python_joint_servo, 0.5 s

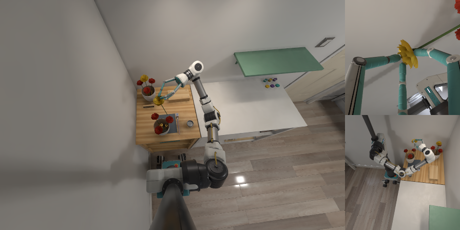R joints 65 19 -33 73 -51 102 2, 474 33 1255, -55 81 -19, -68 -57 -46, 24, tips 0 -11 199, 29 17 201, -9 6 199. Torso joints 350. Base. Camera 72 -11 1853, 42 -3 -91, -8 -100 0
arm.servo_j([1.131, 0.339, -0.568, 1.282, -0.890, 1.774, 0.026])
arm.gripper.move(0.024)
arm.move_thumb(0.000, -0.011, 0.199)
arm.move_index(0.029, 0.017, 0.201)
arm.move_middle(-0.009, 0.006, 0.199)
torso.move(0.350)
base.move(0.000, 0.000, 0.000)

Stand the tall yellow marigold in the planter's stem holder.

arm.servo_j([1.110, 0.325, -0.556, 1.295, -0.857, 1.774, 0.032])
arm.gripper.move(0.010)
arm.move_thumb(0.000, -0.010, 0.199)
arm.move_index(0.025, 0.014, 0.200)
arm.move_middle(-0.008, 0.006, 0.199)
base.move(0.000, 0.000, -0.001)
